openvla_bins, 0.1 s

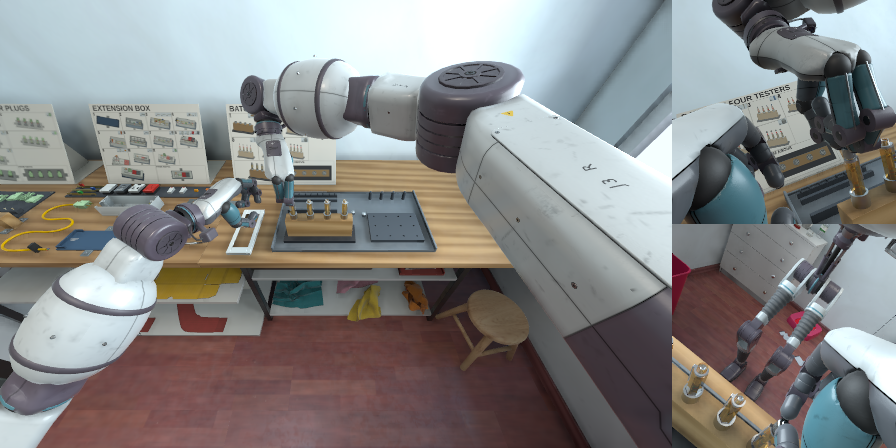R -130 -67 618, 2 71 71, 16 70 -70, 0, tips 24 43 133, 27 71 136, 9 54 85. L -218 -43 624, 40 25 88, -7 97 -24, 10, tips 24 -36 133, 26 -80 135, 9 -54 92. Base. Head 0 45. Camera 545, 0 -71 -71

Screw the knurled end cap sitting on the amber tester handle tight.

128 128 129 128 157 156 0 128 128 128 128 128 128 128 128 126 128 128 128 128 128 128 22 128 128 128 128 128 128 128 128 128 128 128 128 128 128
